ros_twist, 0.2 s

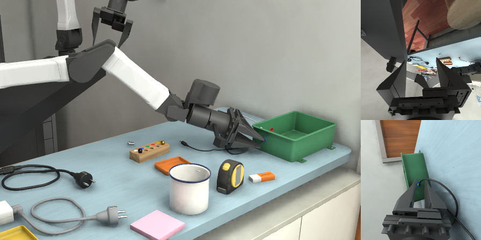R 783 -148 35, 91 25 -32, -34 5 -94, 21. L 274 120 216, -8 -63 -77, 93 23 -28, 75. Camera 778 -1341 514, -16 93 -34, 98 18 2

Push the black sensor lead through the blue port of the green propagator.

right_twist: {linear: {x: -0.003, y: -0.012, z: -0.006}, angular: {x: 0.09, y: 0.03, z: -0.11}}
right_gripper: {position: 0.021}
left_twist: {linear: {x: 0.000, y: 0.000, z: 0.000}, angular: {x: 0.00, y: 0.00, z: 0.00}}
left_gripper: {position: 0.075}
